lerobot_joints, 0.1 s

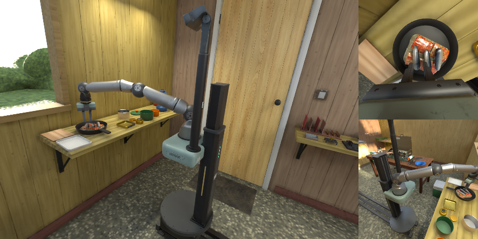R joints -19 67 30 34 -28 83 64, 684 327 85, 0 0 -100, -48 -88 0, 25. Torso joints 468. Base. Camera -442 989 523, 48 -82 -32, -85 -52 7
{"j1.pos": -18.8, "j2.pos": 66.9, "j3.pos": 29.8, "j4.pos": 33.9, "j5.pos": -27.6, "j6.pos": 83.2, "j7.pos": 63.7, "grip.pos": 23, "t1.pos": 468.3, "forward.pos": 0.0, "left.pos": 0.0, "turn_left.pos": 0.0}

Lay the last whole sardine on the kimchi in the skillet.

{"j1.pos": -14.6, "j2.pos": 58.7, "j3.pos": 33.4, "j4.pos": 45.9, "j5.pos": -28.6, "j6.pos": 81.3, "j7.pos": 66.9, "grip.pos": 23, "t1.pos": 468.5, "forward.pos": 0.0, "left.pos": 0.0, "turn_left.pos": 0.0}
